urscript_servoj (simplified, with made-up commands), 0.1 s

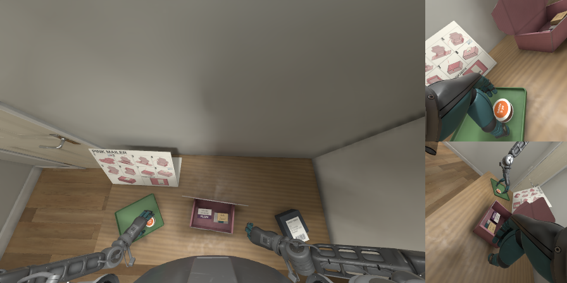R joints 18 79 -111 136 -33 -30 36, 60 -203 174, 12 -10 -99, 19 98 -8, 25, tips 15 27 124, 20 67 125, 4 67 125, -13 68 122. L joints -19 73 -76 100 -83 -39 136, 78 364 44, 2 -1 -100, -92 39 -2, 76, tips 15 -2 124, 21 -92 125, 4 -92 125, -12 -93 121. Torso joints 712. Base. Head 0 69. Camera 216 0 950, 36 0 -93, 0 -100 0
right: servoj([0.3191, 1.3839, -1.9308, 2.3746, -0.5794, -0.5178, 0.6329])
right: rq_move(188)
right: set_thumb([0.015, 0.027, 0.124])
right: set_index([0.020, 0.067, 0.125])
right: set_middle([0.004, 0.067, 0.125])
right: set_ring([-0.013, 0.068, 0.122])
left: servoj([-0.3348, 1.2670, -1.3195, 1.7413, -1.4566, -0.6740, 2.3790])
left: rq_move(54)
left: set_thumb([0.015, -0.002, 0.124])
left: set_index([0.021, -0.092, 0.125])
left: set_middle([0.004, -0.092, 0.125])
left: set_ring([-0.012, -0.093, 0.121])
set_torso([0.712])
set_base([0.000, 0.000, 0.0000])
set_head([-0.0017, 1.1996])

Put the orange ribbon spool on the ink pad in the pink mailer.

right: set_index([0.020, 0.066, 0.125])
left: servoj([-0.3220, 1.2098, -1.3183, 1.6651, -1.4870, -0.6582, 2.4070])
left: rq_move(77)
left: set_thumb([0.015, -0.007, 0.124])
left: set_index([0.021, -0.087, 0.125])
left: set_middle([0.004, -0.088, 0.125])
left: set_ring([-0.012, -0.087, 0.121])
set_base([0.000, 0.000, 0.0003])
set_head([-0.0007, 1.1996])
